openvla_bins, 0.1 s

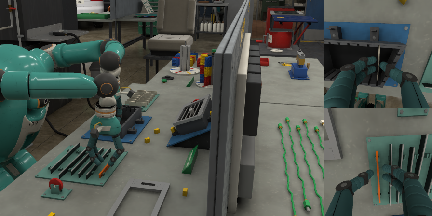R -171 158 1123, -6 94 33, -97 -13 20, 19, tips 0 -19 145, 12 17 147, -12 17 147. L -181 49 1404, 1 91 42, -23 41 -88, 8, tips 0 13 145, 12 -12 147, -12 -12 147. Base. Camera 554, 0 -95 -32

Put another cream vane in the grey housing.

128 128 128 128 128 128 39 128 128 128 128 128 128 128 128 128 129 122 129 128 128 128 35 128 129 129 128 128 128 128 128 128 128 128 128
